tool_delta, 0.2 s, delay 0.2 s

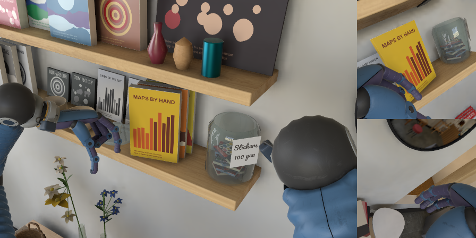R 245 425 361, 0 100 0, 97 0 22, 116, tips 15 -27 139, 23 111 142, 6 111 142, -11 111 137. L -153 486 709, 46 88 -6, -61 26 -75, 39, tips 15 -1 143, 15 -75 142, 7 -35 80, -9 -31 71. Camera 551, 2 47 88, 100 -4 0

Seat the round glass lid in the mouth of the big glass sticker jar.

R499499500 L471492489518513473492t499493501i500502500m500501500r500500500
